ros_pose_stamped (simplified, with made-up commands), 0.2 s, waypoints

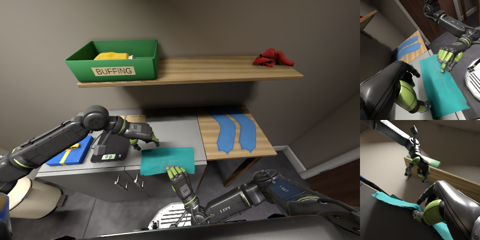R 304 34 812, 83 47 -32, 28 14 95, 7, tips 15 31 125, 16 63 126, 6 43 74, -10 40 66, -21 39 60. L 368 109 924, 2 -7 -100, -10 99 -7, 44, tips 15 -7 124, 15 -87 125, 7 -44 74, -10 -40 66, -22 -39 60. Base. Camera 100 -5 1380, 67 -5 -74, -8 -100 0
right_pose: {position: {x: 0.3043, y: 0.0340, z: 0.8123}, orientation: {x: 0.413, y: 0.698, z: 0.507, w: 0.292}}
right_gripper: {position: 0.0071}
right_thumb: {thumb_x: 0.0152, thumb_y: 0.0310, thumb_z: 0.1246}
right_index: {index_x: 0.0158, index_y: 0.0630, index_z: 0.1258}
right_middle: {middle_x: 0.0065, middle_y: 0.0432, middle_z: 0.0744}
right_ring: {ring_x: -0.0097, ring_y: 0.0403, ring_z: 0.0660}
right_little: {little_x: -0.0209, little_y: 0.0394, little_z: 0.0595}
left_pose: {position: {x: 0.3676, y: 0.1090, z: 0.9237}, orientation: {x: -0.049, y: 0.998, z: -0.036, w: 0.006}}
left_gripper: {position: 0.0438}
left_thumb: {thumb_x: 0.0147, thumb_y: -0.0066, thumb_z: 0.1242}
left_index: {index_x: 0.0146, index_y: -0.0870, index_z: 0.1255}
left_middle: {middle_x: 0.0065, middle_y: -0.0438, middle_z: 0.0743}
left_ring: {ring_x: -0.0098, ring_y: -0.0403, ring_z: 0.0657}
left_little: {little_x: -0.0215, little_y: -0.0394, little_z: 0.0598}
base: {forward: 0.0000, left: 0.0000, turn_left: 0.000}

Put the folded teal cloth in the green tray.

right_pose: {position: {x: 0.3014, y: 0.0339, z: 0.8143}, orientation: {x: 0.413, y: 0.698, z: 0.507, w: 0.292}}
right_gripper: {position: 0.0000}
right_thumb: {thumb_x: 0.0152, thumb_y: 0.0391, thumb_z: 0.1247}
right_index: {index_x: 0.0167, index_y: 0.0532, index_z: 0.1260}
right_middle: {middle_x: 0.0065, middle_y: 0.0433, middle_z: 0.0744}
right_ring: {ring_x: -0.0098, ring_y: 0.0402, ring_z: 0.0660}
right_little: {little_x: -0.0209, little_y: 0.0396, little_z: 0.0582}
left_pose: {position: {x: 0.3678, y: 0.1092, z: 0.9237}, orientation: {x: -0.055, y: 0.998, z: -0.040, w: 0.007}}
left_gripper: {position: 0.0433}
left_thumb: {thumb_x: 0.0146, thumb_y: -0.0064, thumb_z: 0.1242}
left_index: {index_x: 0.0146, index_y: -0.0872, index_z: 0.1255}
left_middle: {middle_x: 0.0065, middle_y: -0.0430, middle_z: 0.0737}
left_ring: {ring_x: -0.0099, ring_y: -0.0402, ring_z: 0.0653}
left_little: {little_x: -0.0214, little_y: -0.0394, little_z: 0.0599}
base: {forward: -0.0002, left: 0.0004, turn_left: 0.000}
